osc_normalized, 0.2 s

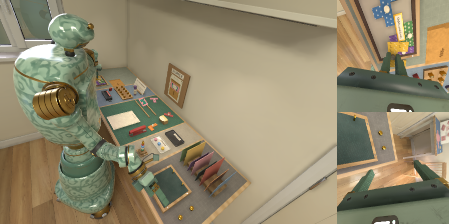R 436 -502 145, 56 -49 -67, 31 -63 72, 110. L 21 680 76, 1 0 -100, 100 -4 1, 14. Base. Camera 327 -767 777, 25 77 -59, 97 -19 15

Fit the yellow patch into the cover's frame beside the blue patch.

[0.000, 0.000, 0.000, 0.000, 0.000, 0.000, -1.00, -0.230, 0.231, -0.047, -0.005, 0.000, 0.163, 1.00, 0.000, 0.000, 0.000]
